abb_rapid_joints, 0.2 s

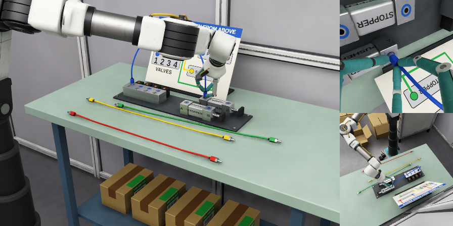R joints 61 68 -77 85 100 -43 -35, 657 -423 87, 44 40 -80, 60 54 59, 13, tips 0 -20 199, 8 5 200, -7 6 201. Torso joints 494. Base. Camera -763 -1052 759, 78 44 -44, 48 -88 -3
MoveAbsJ [61.2,67.6,-77.4,85.4,100.5,-42.9,-34.9], vmax, fine, tool0;
g_MoveTo 13.2;
Set_thumb [0.0,-20.4,198.9];
Set_index [7.9,5.3,200.2];
Set_middle [-7.1,5.7,200.6];
Set_torso [493.6];
Set_base [0.0,0.0,0.0];

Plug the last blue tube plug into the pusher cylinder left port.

MoveAbsJ [61.3,67.7,-77.4,85.7,100.4,-42.8,-34.8], vmax, fine, tool0;
g_MoveTo 10.0;
Set_index [-5.2,3.7,196.2];
Set_middle [7.5,2.1,195.5];
Set_base [0.1,0.3,0.0];
